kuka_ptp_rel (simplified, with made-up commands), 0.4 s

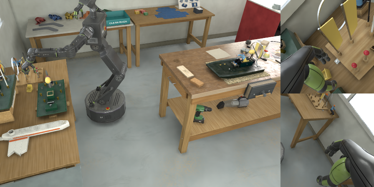R joints 10 71 35 119 112 -104 -18, 303 -357 294, 0 1 -100, 58 82 1, 64, tips 15 7 124, 24 86 125, 6 87 126, -10 41 66, -21 39 59. L joints 51 83 -46 69 92 -65 -7, 450 609 144, -12 -10 -99, -98 -14 13, 54, tips 15 -12 125, 24 -82 125, 7 -81 125, -10 -40 66, -22 -39 60. Torso joints 458. Base. Camera -664 2154 1231, 8 -78 -62, -99 -10 1

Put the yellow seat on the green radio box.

R: PTP_REL {A1 -0.01, A2 -0.04, A3 0.06, A4 0.00, A5 0.00, A6 -0.05, A7 0.00}
R: GRIP(64.7)
L: PTP_REL {A1 -5.98, A2 -5.60, A3 0.31, A4 -14.64, A5 6.50, A6 12.67, A7 -18.65}
L: GRIP(54.6)
